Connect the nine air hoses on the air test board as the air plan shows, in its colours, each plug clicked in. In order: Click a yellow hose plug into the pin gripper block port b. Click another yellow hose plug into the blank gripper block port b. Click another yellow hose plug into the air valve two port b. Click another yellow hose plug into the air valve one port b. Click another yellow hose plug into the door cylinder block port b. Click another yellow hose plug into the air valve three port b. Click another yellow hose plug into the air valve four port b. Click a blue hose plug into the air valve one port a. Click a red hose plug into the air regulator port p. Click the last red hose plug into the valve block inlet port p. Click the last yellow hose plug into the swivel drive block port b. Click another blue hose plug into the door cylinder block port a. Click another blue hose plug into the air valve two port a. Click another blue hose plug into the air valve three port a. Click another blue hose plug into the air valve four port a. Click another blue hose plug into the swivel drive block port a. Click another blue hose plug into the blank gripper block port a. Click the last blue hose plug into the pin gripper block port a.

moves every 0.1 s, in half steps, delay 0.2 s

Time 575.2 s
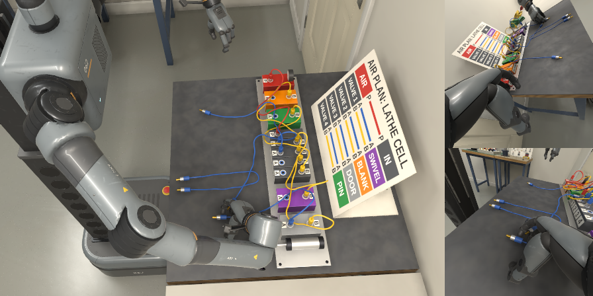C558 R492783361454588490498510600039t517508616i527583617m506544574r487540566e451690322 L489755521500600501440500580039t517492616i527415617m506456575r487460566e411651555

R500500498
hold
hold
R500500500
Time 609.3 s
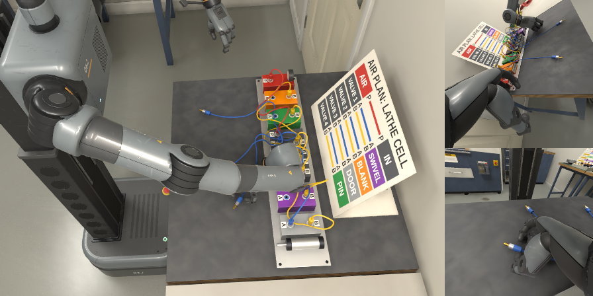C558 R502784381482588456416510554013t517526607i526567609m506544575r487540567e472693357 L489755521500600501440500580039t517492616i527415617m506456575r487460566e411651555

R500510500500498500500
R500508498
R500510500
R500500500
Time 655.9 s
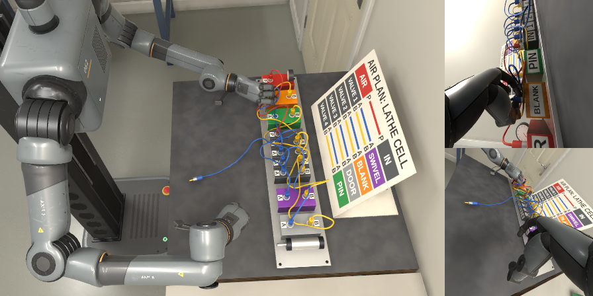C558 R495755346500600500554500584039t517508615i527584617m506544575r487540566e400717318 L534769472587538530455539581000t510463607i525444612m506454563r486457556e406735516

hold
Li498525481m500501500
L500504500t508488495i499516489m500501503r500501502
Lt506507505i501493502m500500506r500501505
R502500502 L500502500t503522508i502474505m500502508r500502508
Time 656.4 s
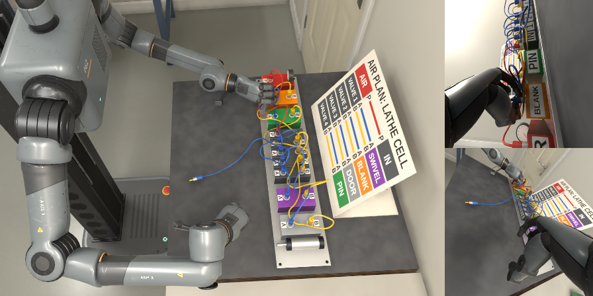C558 R495755346500600500554500584039t517508615i527584617m506544575r487540566e399717318 L534769472587538530455539581000t510463607i525444612m506455563r486457556e406735516

L500502502t505528508i503470505m500501508r500501506
L500496502t504524504i503471503m500501506r500501505
L498490500t503512501i502481500r500501503
L494482498500502502500t502505500i501488499
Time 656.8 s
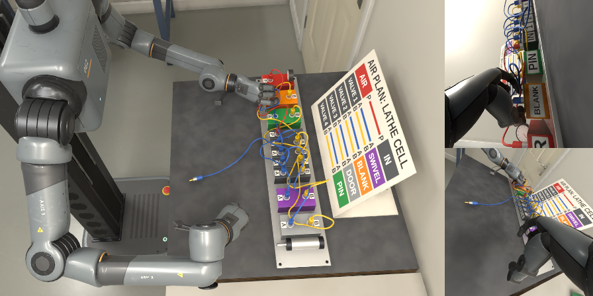C558 R495755346500600500554500584039t517508615i527584617m506544575r487540566e399717318 L534769472587539530455538581030t515485616i527420617m506457572r487459564e405735516

L492470496500502506500
L486458494499504516500t500500499i500497500
L480450493499508524500t500499500i500501500
L470450493499510528500i500502500e471512471
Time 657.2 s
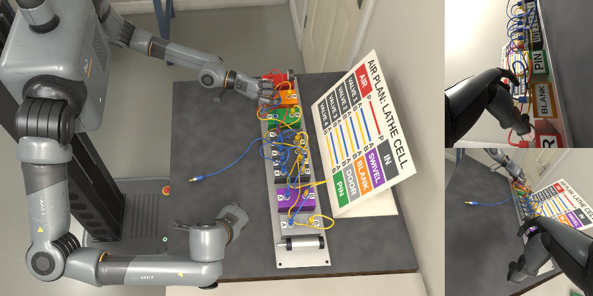C558 R495755346500600500554500584039t517508615i527584617m506544575r487540566e399717318 L533764472586542529455537581044t517492616i528408616m506457575r487460566e401736515

L464452491499510530500i500503500
L458458495499510530500i500506500
L456464496499510530500i500506501
L456470496499510528500
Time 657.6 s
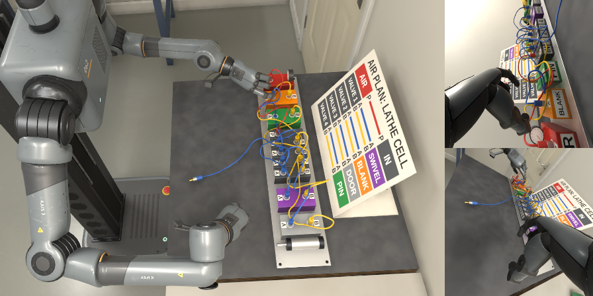C558 R495755346500600500554500584039t517508615i527584617m506544575r487540566e399717318 L525754470577559522455528585041t517491616i528410617m506457575r487460566e396738509

L458474496499508526500i500502500
L464480495499506522500i500501500
L474486495499504518500
L486494497e506496512
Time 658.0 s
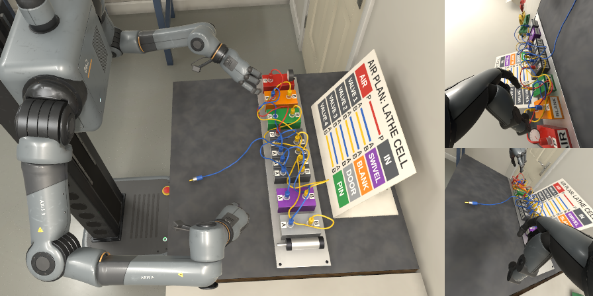C558 R495755346500600500554500584039t517508615i527584617m506544575r487540566e399717318 L515748469566574517456519588039t517491616i527416617m506457575r487460566e395738510

Le502496510
hold
hold
L504500498506504500500t499503503i500497504
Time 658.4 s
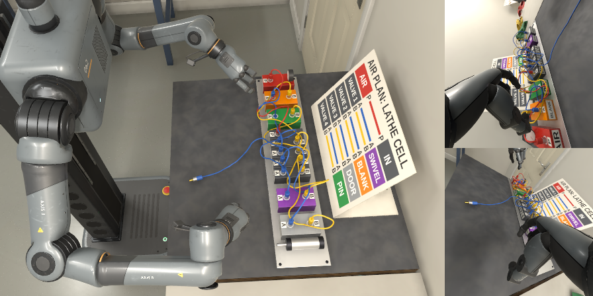C558 R495755346500600500554500584039t517508615i527584617m506544575r487540566e399717318 L513747468561577515456517588039t517491616i527416617m506457575r487460566e396738511

L510500498514508502500t499507508i500493508
L514502496520512501500t500513507i501487507
L518504495524514501500t500516503i501488504
L520504493528516501500t501514499i501490500
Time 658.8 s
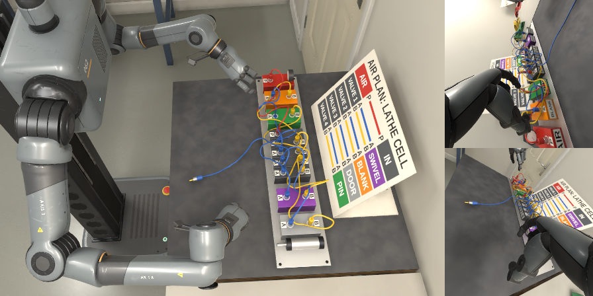C558 R495755346500600500554500584039t517508615i527584617m506544575r487540566e399717318 L514747468562577518460511591047t516496621i528410623m506457575r487460566e401737513

L522502489530516501500i501493499
L522502489530516501500
L522504489532516501500
L520504489532518501500
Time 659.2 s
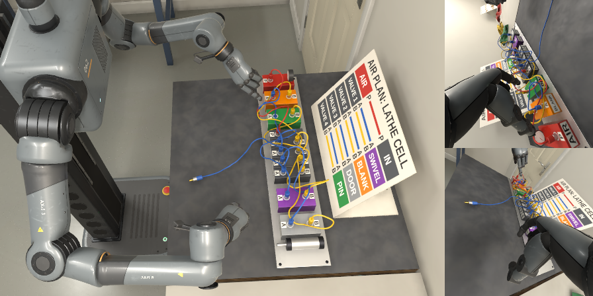C558 R495755346500600500554500584039t517508615i527584617m506544575r487540566e399717318 L518748466564572527471491595069t517512622i529397625m506457575r487460566e411735516

L520506489530518501500i500499500
L520506487530516501500
L520506487530516503500
L518508487530518503500
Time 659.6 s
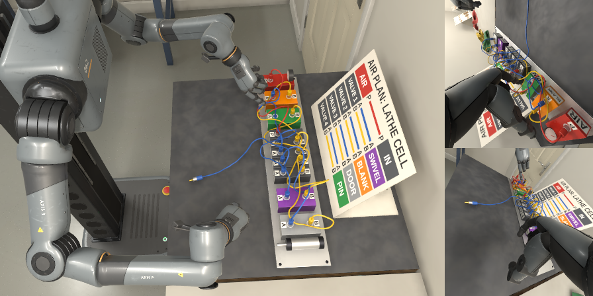C558 R495755346500600500554500584039t517508615i527584617m506544575r487540566e399717318 L523749464568565535483468593071t517513622i529395624m506457575r487460566e421731517

L518510487530516501500
L518516489524512501500
L516522491516510501500
L514526494508506500500
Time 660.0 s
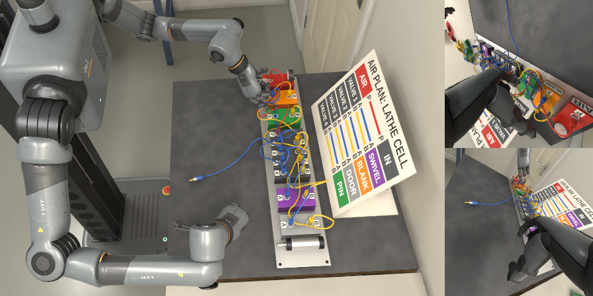C558 R495755346500600500554500584039t517508615i527584617m506544575r487540566e399717318 L527751461572557540494447585070t517513622i529396624m506457575r487460566e430728516

L512524498
L506516500
hold
L500500500
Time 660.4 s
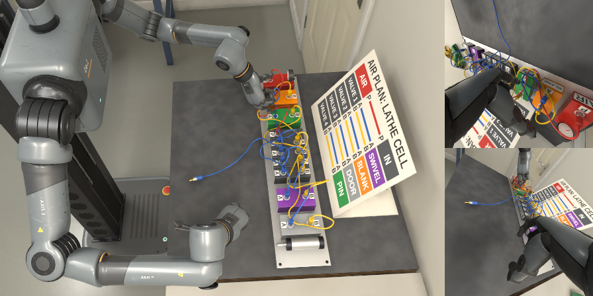C558 R495755346500600500554500584039t517508615i527584617m506544575r487540566e399717318 L530756460573555541497442582070t517513622i529396624m506457575r487460566e432728515

hold
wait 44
L500506498
L500512498
L502516498
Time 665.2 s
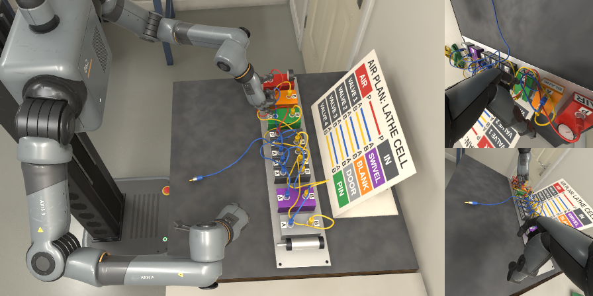C558 R495755346500600500554500584039t517508615i527584617m506544575r487540566e399717318 L530757460573555541497443582070t517513622i529396624m506457575r487460566e432728514

L504514500
L506510500
L508506500
L514502500
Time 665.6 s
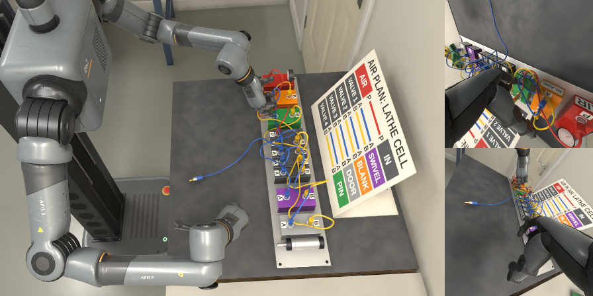C558 R495755346500600500554500584039t517508615i527584617m506544575r487540566e399717318 L531760460573555541497443582070t517513622i529396624m506457575r487460566e431728514

L520500499
L526500499
L528500497
L528500495e524488493
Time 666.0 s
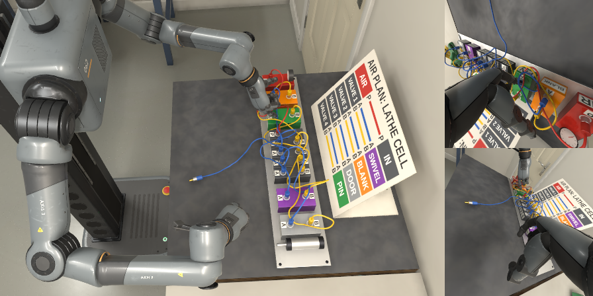C558 R495755346500600500554500584039t517508615i527584617m506544575r487540566e399717318 L535760460573555541497443582070t517513622i529396624m506457575r487460566e434728512

L526500493e526484497
L526500495e526484499
L526500495i500498499e526484497
L522500495e520488495
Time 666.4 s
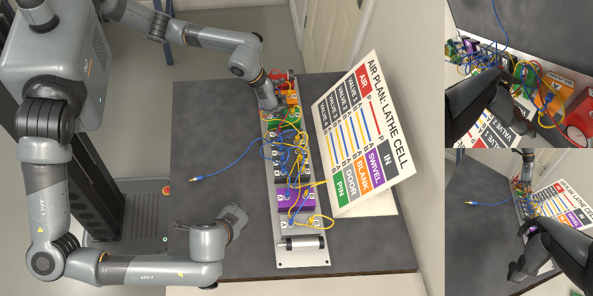C558 R495755346500600500554500584039t517508615i527584617m506544575r487540566e399717318 L541760459573555541497443582070t517513622i529396624m506457575r487460566e440725511

L516500497
L510500498
L506500500i501496499
hold
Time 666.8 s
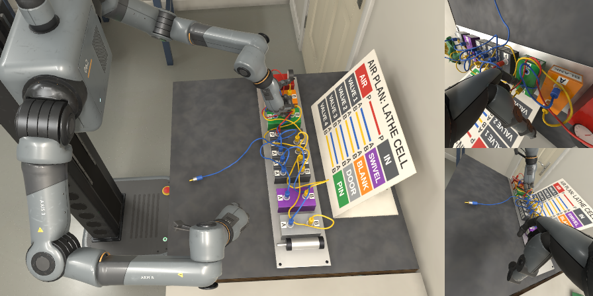C558 R495755346500600500554500584039t517508615i527584617m506544575r487540566e399717318 L545760458573555541498443582070t517513622i529397624m506457575r487460566e443723510

hold
L500500500500498500500i500498499
hold
hold
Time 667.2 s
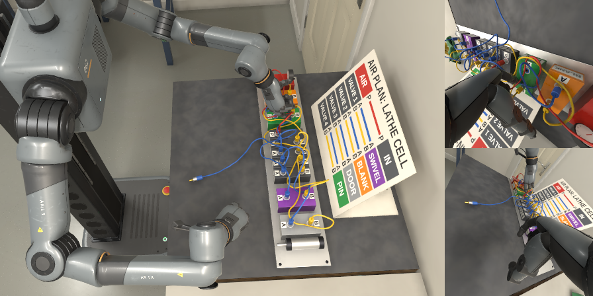C558 R495755346500600500554500584039t517508615i527584617m506544575r487540566e399717318 L545760458573555541497443582071t517513622i529394623m506457575r487460566e443723510

Li500499500
hold
Li500500501
hold
hold
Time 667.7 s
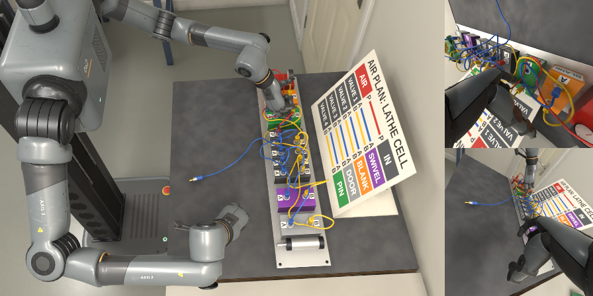C558 R495755346500600500554500584039t517508615i527584617m506544575r487540566e399717318 L545760458573555541497443582071t517513622i529393623m506457575r487460566e443723510

hold
Li500501500
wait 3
Li500503501
L502500502i500505501
Li500506502
Li499507502
Li499508502
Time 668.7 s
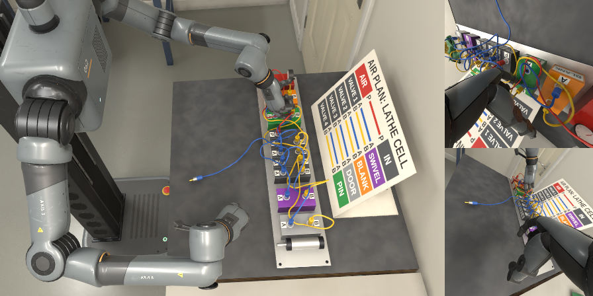C558 R495755346500600500554500584039t517508615i527584617m506544575r487540566e399717318 L545760458573555541497443582070t517513622i529396623m506457575r487460566e443723510

Li499508502
Li499508502
Li499507502
Li499507502
hold
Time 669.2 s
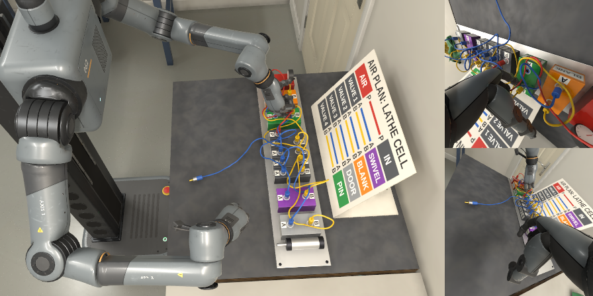C558 R495755346500600500554500584039t517508615i527584617m506544575r487540566e399717318 L545760457573555541497443582067t517513622i528402625m506457575r487460566e443723510

L498502504
L492502504502500498500
L484500507i500504500
L474498509i500502500
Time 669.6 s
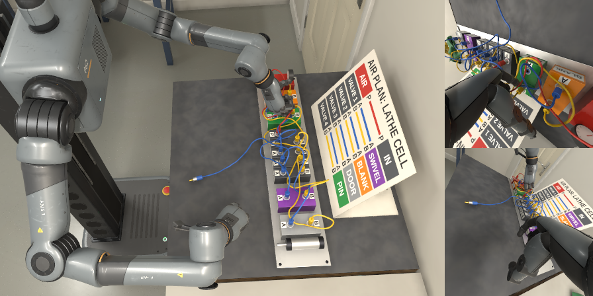C558 R495755346500600500554500584039t517508615i527584617m506544575r487540566e399717318 L544760457573555541497443582066t517513622i528405626m506457575r487460566e443723510

L466496509i500499499
L464494507i500498499
L464492503i501491498
L466490501i501489498
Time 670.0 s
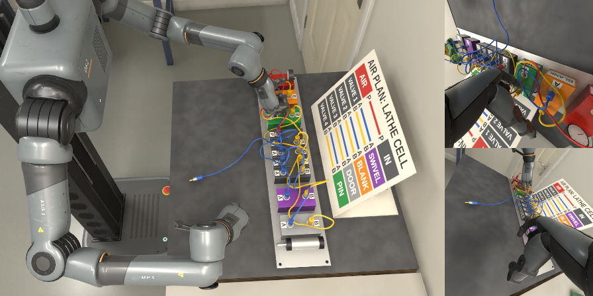C558 R495755346500600500554500584039t517508615i527584617m506544575r487540566e399717318 L539759459573554541497442582065t517513622i528407626m506457575r487460566e438725514

L472488501i501490498
L480488501
L490492500
L496498500
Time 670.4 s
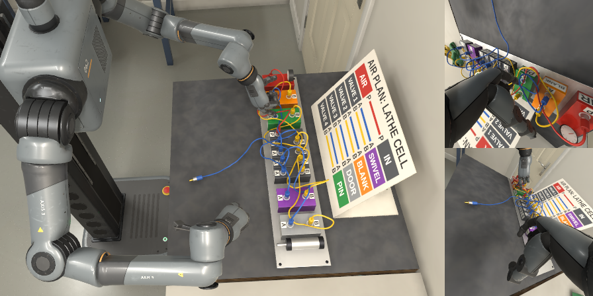C558 R495755346500600500554500584039t517508615i527584617m506544575r487540566e399717318 L532757460573554541497442582070t517513622i529396624m506457575r487460566e434725517

hold
hold
hold
hold
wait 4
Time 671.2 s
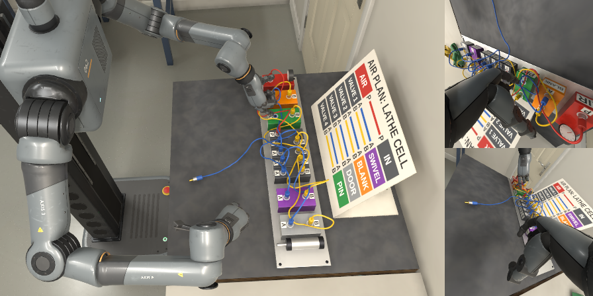C558 R495755346500600500554500584039t517508615i527584617m506544575r487540566e399717318 L531756460573554541497442582071t517513622i529395624m506457575r487460566e434725517

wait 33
L506508498
L510516498498500500500
L510516500
L508512504
L502506512
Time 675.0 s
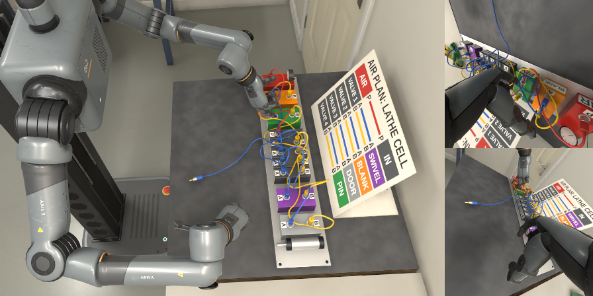C558 R495755346500600500554500584039t517508615i527584617m506544575r487540566e399717318 L533759459573555541497443582071t517513622i529395624m506457575r487460566e435726516

L499504520
L499502524
L499500526
L499500522
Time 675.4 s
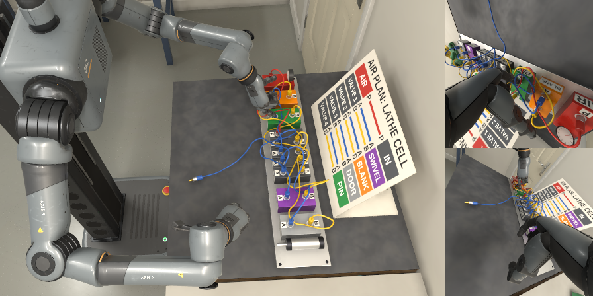C558 R495755346500600500554500584039t517508615i527584617m506544575r487540566e399717318 L533760463573555541497443582071t517513622i529395624m506457575r487460566e433725518

L501500516
L500500510
hold
L500496492
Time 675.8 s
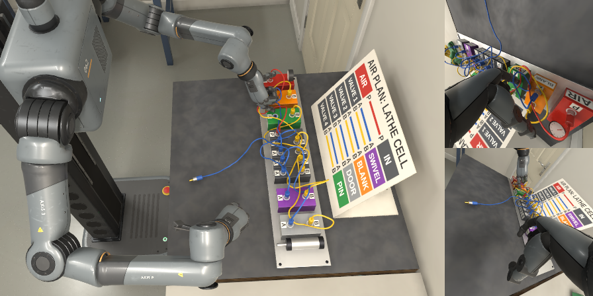C558 R495755346500600500554500584039t517508615i527584617m506544575r487540566e399717318 L533760467573555541497443582071t517513622i529394624m506457575r487460566e432725520

L497490484
L493484478
L491478478
L487476482
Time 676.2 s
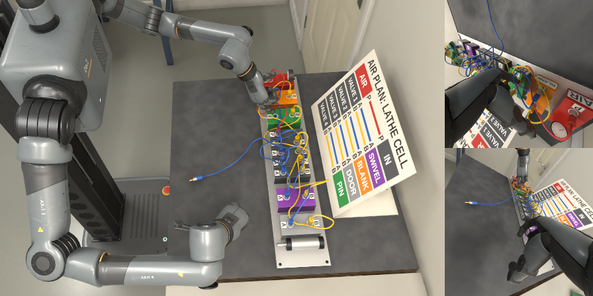C558 R495755346500600500554500584039t517508615i527584617m506544575r487540566e399717318 L532758464573555541497443582071t517513622i529394624m506457575r487460566e433725519

L486480489
L490488494
L498496498
hold
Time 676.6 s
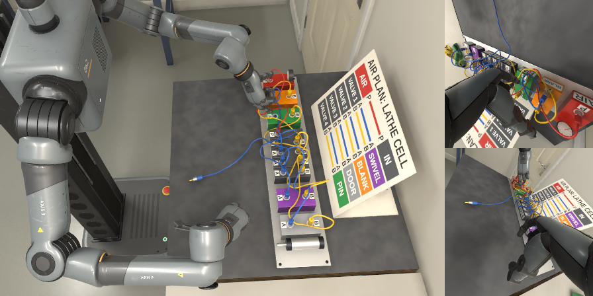C558 R495755346500600500554500584039t517508615i527584617m506544575r487540566e399717318 L530754461573555541497443582071t517513622i529394624m506457575r487460566e433725518

hold
hold
hold
hold
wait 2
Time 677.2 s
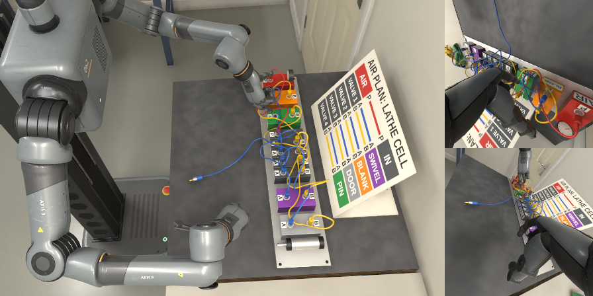C558 R495755346500600500554500584039t517508615i527584617m506544575r487540566e399717318 L530754461573555541497443582071t517513622i529394624m506457575r487460566e433725518

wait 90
L484488495t500493502i500505502
L468476487t500486502i499512502
L453472476498498504500t500483499i499516500
L447476464494494510500t500487495
L448486458491490520500t500489489i500508493e511504482
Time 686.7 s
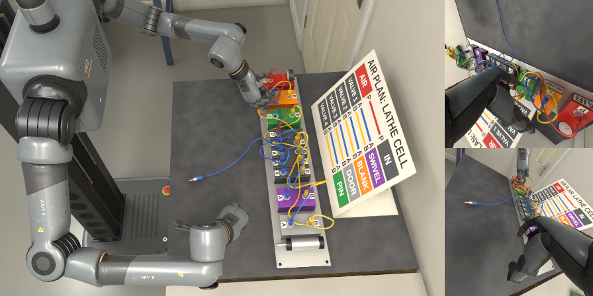C558 R495755346500600500554500584039t517508615i527584617m506544575r487540566e399717318 L524750458572556541497444583052t517500624i528407626m506457575r487460566e432726519

L452496458487486526500t500488486i500510486e527492485
L458502457485482529500t500489489i500511486e527496479
L460506455485482531500t500490494i500510491
L460508453483484531500t500491498i499510497e515508463
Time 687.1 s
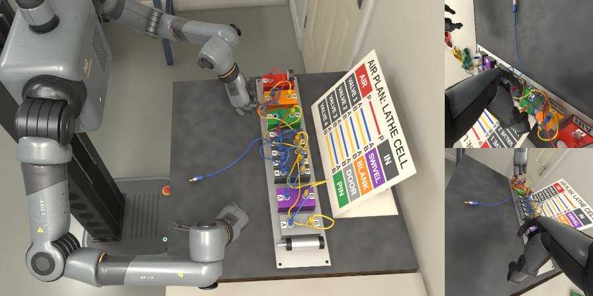C558 R495755346500600500554500584039t517508615i527584617m506544575r487540566e399717318 L513749449557571542498451587029t518485610i527421612m506457575r487460566e436726515

L460512453483484531500t500495499i499509499e517498475
L462514453485484531500e515500473
L464516455485484531500
L464520455483482531500
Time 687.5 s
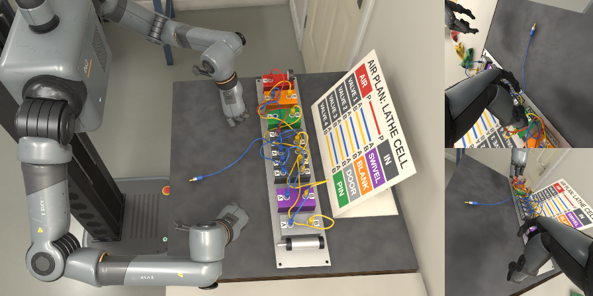C558 R495755346500600500554500584039t517508615i527584617m506544575r487540566e399716318 L503752439534586538497461592016t518477607i526432609m506457575r487460566e439726508

L464520455483482529500t500499500
L466522453485484529500t500498500
L466522453485484529500t500499500
L466524455485484529500t500499500i500504499
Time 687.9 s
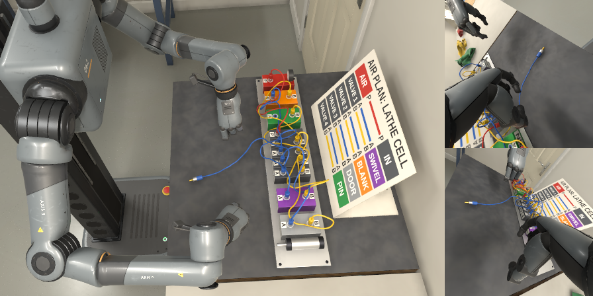C558 R495755346500600500554500584039t517508615i527584617m506544575r487540566e399716318 L495757428509595530493471595015t518476607i526432609m506457575r487460566e438730500

L466526455483484531500i500501500e496506486
L466528457483484531500e506498502
L467530459485484529500e498500498
L467532459483482529500i500499500e492504496
